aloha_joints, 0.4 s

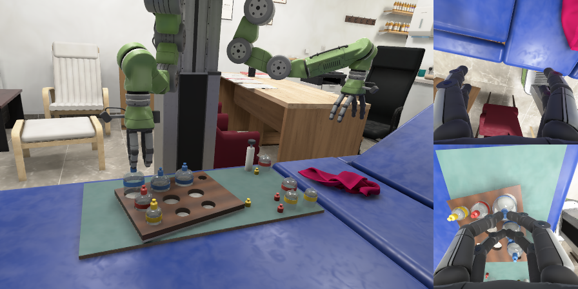R joints 35 -42 68 84 135 131 -72, 350 -372 820, 12 -2 -99, -98 16 -12, 3, tips 19 -10 145, 18 9 145, -18 6 146, -18 -5 146. L joints 43 -21 82 52 60 -148 108, 376 469 886, 0 0 -100, 0 -100 0, 126, tips 18 74 147, 18 -74 147, -18 -74 147, -18 74 147. Torso joints 674. Base. Camera 1024 -590 1134, -78 53 -34, 53 84 7
[0.742, -0.360, 1.426, 0.905, 1.055, -2.591, 1.884, 1.00, 0.018, 0.074, 0.147, 0.018, -0.074, 0.147, -0.018, -0.074, 0.147, -0.018, 0.074, 0.147, 0.613, -0.726, 1.178, 1.471, 2.361, 2.284, -1.265, 0.02, 0.019, -0.010, 0.145, 0.018, 0.009, 0.145, -0.018, 0.006, 0.146, -0.018, -0.005, 0.146, 0.674, 0.000, 0.000, 0.000]

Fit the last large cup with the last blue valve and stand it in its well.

[0.743, -0.361, 1.426, 0.905, 1.055, -2.591, 1.883, 1.00, 0.018, 0.074, 0.147, 0.018, -0.074, 0.147, -0.018, -0.074, 0.147, -0.018, 0.074, 0.147, 0.615, -0.734, 1.176, 1.478, 2.363, 2.280, -1.264, 0.00, 0.019, 0.001, 0.140, 0.018, -0.009, 0.136, -0.018, -0.013, 0.136, -0.018, 0.014, 0.136, 0.674, 0.000, 0.000, 0.000]
